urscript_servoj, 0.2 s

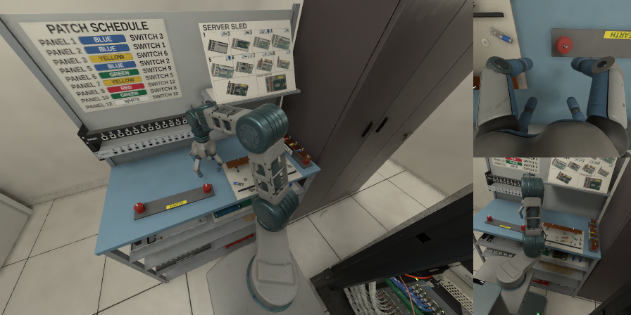R joints 26 -50 12 101 -1 66 -20, 544 84 117, 0 1 -100, 70 71 1, 100, tips 0 -59 158, 59 0 158, 0 59 157, -59 0 157. Torso joints 549. Base. Camera 16 134 674, 67 -25 -70, -35 -94 0
servoj([0.4476, -0.8772, 0.2125, 1.7667, -0.0133, 1.1573, -0.3541])
rq_move(97)
set_thumb([0.000, -0.059, 0.158])
set_index([0.059, 0.000, 0.158])
set_middle([0.000, 0.059, 0.157])
set_ring([-0.059, 0.000, 0.157])
set_torso([0.549])
set_base([0.000, 0.000, 0.0000])

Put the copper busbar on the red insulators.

servoj([0.5510, -0.8369, 0.2208, 1.7556, -0.0002, 1.1657, -0.5189])
rq_move(96)
set_thumb([0.000, -0.060, 0.157])
set_index([0.060, 0.000, 0.157])
set_middle([0.000, 0.060, 0.157])
set_ring([-0.060, 0.000, 0.157])
set_base([0.000, 0.000, -0.0002])
